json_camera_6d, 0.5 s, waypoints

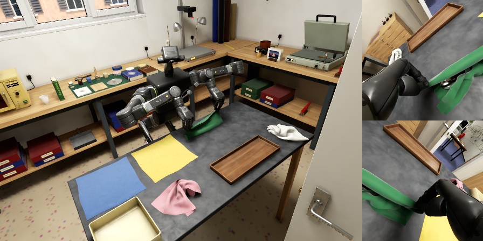R 48 38 1298, 8 84 53, 59 39 -70, 0, tips 14 45 124, 22 48 125, 4 53 126, -13 47 122, -28 49 110. L 227 -81 1407, 8 83 55, -59 -41 70, 0, tips 13 -48 123, 21 -47 124, 6 -52 127, -13 -47 122, -28 -49 109. Base. Camera 823, -8 -84 -54
{"right": {"position": [0.048, 0.038, 1.298], "rotation": [0.801, -0.372, 0.470, 0.594, 0.388, -0.705], "gripper": 0.000, "thumb": [0.014, 0.045, 0.124], "index": [0.022, 0.048, 0.125], "middle": [0.004, 0.053, 0.126], "ring": [-0.013, 0.047, 0.122], "little": [-0.028, 0.049, 0.110]}, "left": {"position": [0.227, -0.081, 1.407], "rotation": [-0.805, 0.380, -0.456, -0.588, -0.410, 0.697], "gripper": 0.000, "thumb": [0.013, -0.048, 0.123], "index": [0.021, -0.047, 0.124], "middle": [0.006, -0.052, 0.127], "ring": [-0.013, -0.047, 0.122], "little": [-0.028, -0.049, 0.109]}, "base": [0.000, 0.000, 0.000]}

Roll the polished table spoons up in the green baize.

{"right": {"position": [0.036, 0.041, 1.327], "rotation": [0.787, -0.381, 0.486, 0.613, 0.393, -0.685], "gripper": 0.000, "thumb": [0.020, 0.078, 0.105], "index": [0.018, 0.029, 0.115], "middle": [0.005, 0.040, 0.120], "ring": [-0.013, 0.046, 0.122], "little": [-0.028, 0.050, 0.109]}, "left": {"position": [0.210, -0.075, 1.446], "rotation": [-0.800, 0.381, -0.463, -0.597, -0.429, 0.678], "gripper": 0.000, "thumb": [0.020, -0.077, 0.106], "index": [0.019, -0.029, 0.116], "middle": [0.005, -0.040, 0.120], "ring": [-0.013, -0.048, 0.122], "little": [-0.028, -0.049, 0.109]}, "base": [0.000, 0.000, 0.000]}
